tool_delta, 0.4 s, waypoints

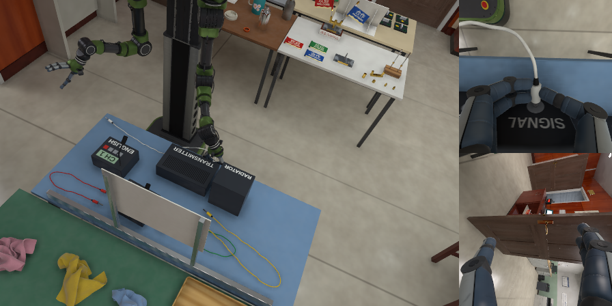R -717 1343 1435, -72 26 -65, -19 -97 -17, 126, tips 0 -75 146, 12 74 147, -12 74 147. L 162 1601 1160, -1 100 -1, 89 0 -46, 8, tips 0 13 128, 12 -12 130, -12 -12 130. Base. Camera 1631, 13 78 61, 99 -16 0

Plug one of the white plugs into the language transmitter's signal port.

R500500500500500500500t500500500i500500500m500500500 L497500500500500500508t500505500i500496500m500496500 B500500500
